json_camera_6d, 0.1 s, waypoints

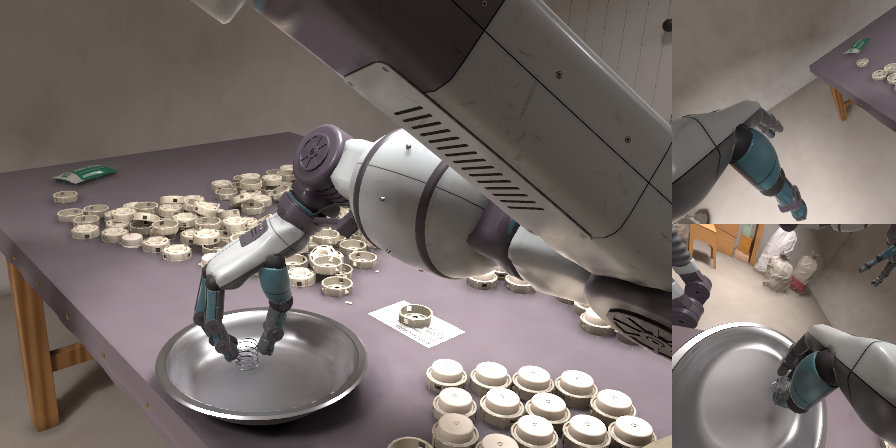R -114 150 858, -2 94 35, -99 4 -16, 23, tips 22 35 154, 30 78 155, 5 79 155. L -719 -87 868, -2 94 34, 63 28 -73, 119, tips 21 14 152, 30 -130 154, 6 -130 154. Camera 1176, 2 -94 -34
{"right": {"position": [-0.114, 0.150, 0.858], "rotation": [0.162, 0.347, -0.924, -0.987, 0.038, -0.159], "gripper": 0.023, "thumb": [0.022, 0.035, 0.154], "index": [0.030, 0.078, 0.155], "middle": [0.005, 0.079, 0.155]}, "left": {"position": [-0.719, -0.087, 0.868], "rotation": [0.777, -0.199, 0.597, 0.629, 0.277, -0.726], "gripper": 0.119, "thumb": [0.021, 0.014, 0.152], "index": [0.030, -0.130, 0.154], "middle": [0.006, -0.130, 0.154]}}

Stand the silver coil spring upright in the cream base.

{"right": {"position": [-0.113, 0.144, 0.856], "rotation": [0.162, 0.347, -0.924, -0.987, 0.038, -0.159], "gripper": 0.008, "thumb": [0.022, 0.044, 0.151], "index": [0.029, 0.074, 0.153], "middle": [0.006, 0.075, 0.153]}, "left": {"position": [-0.719, -0.087, 0.868], "rotation": [0.777, -0.199, 0.597, 0.629, 0.277, -0.726], "gripper": 0.119, "thumb": [0.021, 0.014, 0.152], "index": [0.030, -0.130, 0.154], "middle": [0.006, -0.130, 0.154]}}
